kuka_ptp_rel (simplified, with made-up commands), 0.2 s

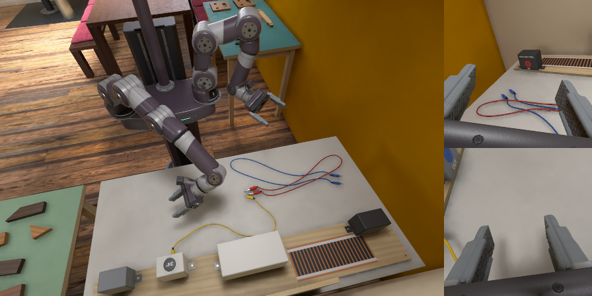R joints -38 66 33 25 137 -91 134, 507 -28 94, 10 -79 -60, -99 -13 0, 61. L joints 79 7 56 134 -48 -97 144, 278 436 258, 85 52 -7, 45 -80 -40, 94. Torso joints 722. Base. Camera 878 118 897, -60 9 -79, 21 98 -5

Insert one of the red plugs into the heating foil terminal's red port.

R: PTP_REL {A1 0.06, A2 1.52, A3 -1.37, A4 -0.85, A5 0.90, A6 -1.29, A7 0.32}
